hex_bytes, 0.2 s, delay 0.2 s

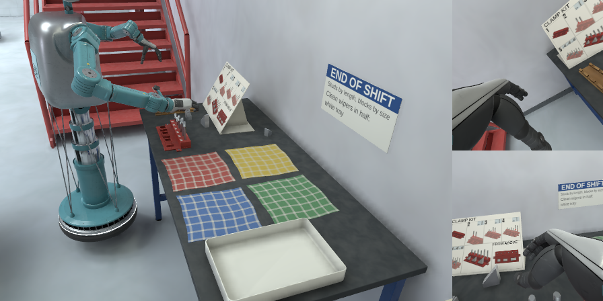R -164 662 1585, 20 62 76, 98 -20 -9, 38, tips 15 20 124, 21 74 125, 4 74 126. L -439 585 2132, 0 100 0, -84 0 -55, 96, tips 15 12 123, 21 -106 124, 4 -106 125. Base. Camera 834, 1 49 87, 100 -2 0

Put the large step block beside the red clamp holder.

83581282C83079D7C6952800800800800800800800800800800800800800800800000800800800800800800800800800800800800
